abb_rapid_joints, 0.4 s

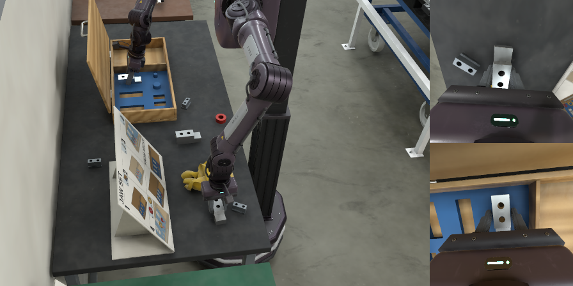R joints 74 43 -123 93 -31 -25 -52, 476 -213 39, 31 3 -95, 9 -100 -1, 43. L joints 70 97 -138 104 -22 -10 7, 150 490 26, 0 0 -100, 99 15 0, 34. Torso joints 928. Base. Camera 299 1536 1348, -9 -71 -70, -100 8 5
T_ROB_R: MoveAbsJ [74.3,42.8,-123.2,92.6,-31.5,-24.8,-51.9], vmax, fine, tool0;
T_ROB_R: g_MoveTo 43.4;
T_ROB_L: MoveAbsJ [69.6,97.5,-138.4,103.6,-21.7,-10.0,6.9], vmax, fine, tool0;
T_ROB_L: g_MoveTo 34.4;
Set_torso [928.0];
Set_base [0.0,0.0,0.0];

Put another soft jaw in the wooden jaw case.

T_ROB_R: MoveAbsJ [80.7,48.3,-120.4,101.8,-40.6,-25.2,-48.6], vmax, fine, tool0;
T_ROB_R: g_MoveTo 56.4;
T_ROB_L: MoveAbsJ [62.2,109.2,-121.2,113.8,-32.4,-11.2,5.0], vmax, fine, tool0;
T_ROB_L: g_MoveTo 0.0;
Set_torso [930.4];
